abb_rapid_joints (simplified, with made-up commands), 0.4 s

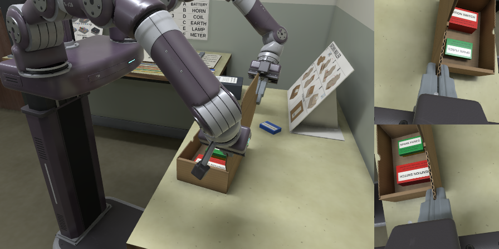R joints 13 60 16 55 -137 -70 55, 567 -159 178, -4 67 -74, 100 0 -5, 2. L joints 12 74 -15 77 -136 -66 53, 563 153 177, -4 -65 -76, -100 0 5, 5. Torso joints 792. Base. Camera 697 -700 549, -35 80 -49, 91 41 1
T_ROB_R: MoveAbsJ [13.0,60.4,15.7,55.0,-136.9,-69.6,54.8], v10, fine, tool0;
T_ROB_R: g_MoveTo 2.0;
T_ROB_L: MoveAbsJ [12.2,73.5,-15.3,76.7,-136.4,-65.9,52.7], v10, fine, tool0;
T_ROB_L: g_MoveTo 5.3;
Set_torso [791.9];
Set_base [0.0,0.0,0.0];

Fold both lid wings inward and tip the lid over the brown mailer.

T_ROB_R: MoveAbsJ [13.5,52.4,21.4,63.8,-131.1,-60.9,51.8], v100, fine, tool0;
T_ROB_R: g_MoveTo 0.0;
T_ROB_L: MoveAbsJ [12.8,67.7,-13.1,87.2,-129.6,-57.5,48.4], v150, fine, tool0;
T_ROB_L: g_MoveTo 0.3;
Set_base [-0.1,0.0,0.0];
